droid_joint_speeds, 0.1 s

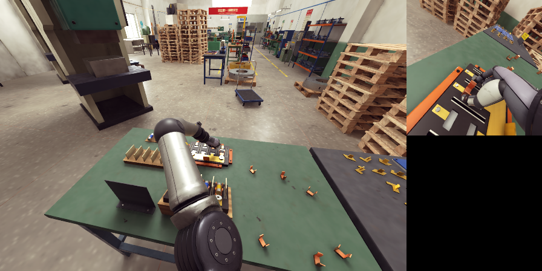R joints 120 49 -60 71 -11 -42 129, 109 -706 889, 1 -35 -94, -100 1 -1, 16, tips 14 19 105, 13 58 105, 5 38 52, -8 36 47. Torso joints 770. Base. Head -80 38. Camera 65 -88 1456, 14 -78 -62, -98 -17 0

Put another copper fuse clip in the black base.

[0.10, -0.06, -0.09, 0.04, 0.01, -0.04, -0.04, 0.71, 0.000, -0.037, 0.000, 0.000, 0.039, -0.001, 0.000, -0.005, 0.016, 0.000, -0.010, 0.021, 0.000, 0.000, 0.000, 0.00, 0.00, 0.00]
